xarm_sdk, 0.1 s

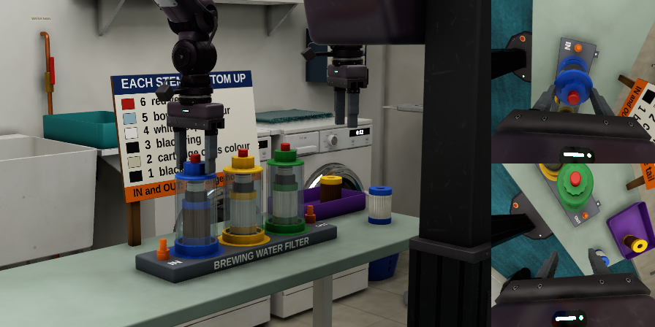R 337 -245 1047, 0 0 -100, 89 -46 0, 58. L 412 116 982, 0 0 -100, 99 11 0, 66. Base. Camera -693 1011 1218, 72 -67 -16, -68 -73 0
right.set_servo_cartesian([336.9, -244.8, 1046.6, -179.9, 0.1, 62.5])
right.set_gripper_position(452)
left.set_servo_cartesian([411.7, 116.1, 981.9, 179.9, -0.2, 96.6])
left.set_gripper_position(514)
base.move(0.0, 0.0, 0.0)

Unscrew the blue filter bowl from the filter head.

right.set_servo_cartesian([336.9, -244.8, 1046.3, -179.9, 0.3, 62.6])
left.set_servo_cartesian([412.1, 116.1, 982.3, 179.9, -0.2, 91.6])
base.move(0.1, 0.1, 0.0)
